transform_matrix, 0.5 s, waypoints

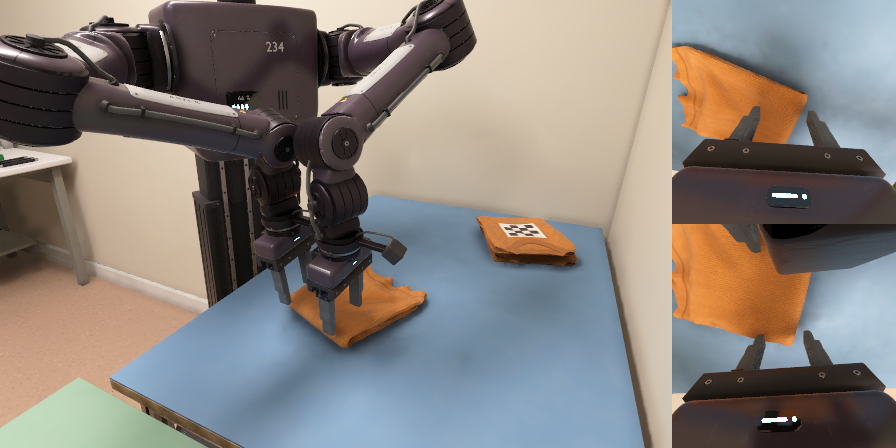R 300 -24 50, -1 15 -99, 38 -91 -14, 55. L 414 1 51, -10 11 -99, 38 -92 -14, 67. Base. Camera 887 -313 431, -78 50 -37, 54 84 0
right matrix: 0.924 0.382 -0.009 0.300 0.379 -0.914 0.147 -0.024 0.048 -0.140 -0.989 0.050; gripper: 0.055
left matrix: 0.920 0.378 -0.102 0.414 0.388 -0.915 0.109 0.001 -0.053 -0.140 -0.989 0.051; gripper: 0.067
base: 0.000 0.000 0.000

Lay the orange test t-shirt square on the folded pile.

right matrix: 0.924 0.382 -0.008 0.302 0.379 -0.914 0.148 -0.019 0.049 -0.140 -0.989 0.022
left matrix: 0.920 0.378 -0.101 0.414 0.388 -0.915 0.108 0.003 -0.052 -0.139 -0.989 0.023
